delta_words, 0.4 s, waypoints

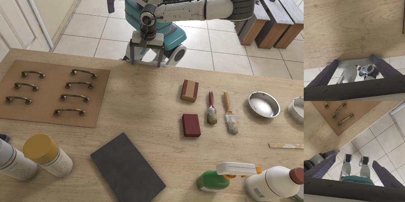R -169 416 750, 0 100 0, -65 0 76, 128. L 26 653 658, 0 100 5, -100 0 8, 116. Camera 666, 7 83 55, 100 -8 0

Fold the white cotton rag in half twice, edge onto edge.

R right 0 L right 1 down 4 near 9 tipaway 1
